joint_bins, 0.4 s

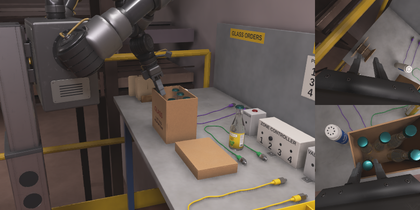R joints 125 -4 -115 129 -65 -3 48, 424 -53 166, 37 -6 -93, -16 -99 0, 35. L joints 146 41 -126 125 -73 10 4, 499 335 321, 40 13 -91, 32 -95 0, 35. Torso joints 749. Base. Camera -98 -1064 504, 42 84 -33, 89 -45 0

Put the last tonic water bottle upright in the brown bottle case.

144 143 139 128 126 150 116 81 128 128 128 128 128 128 128 80 128 128 128 128
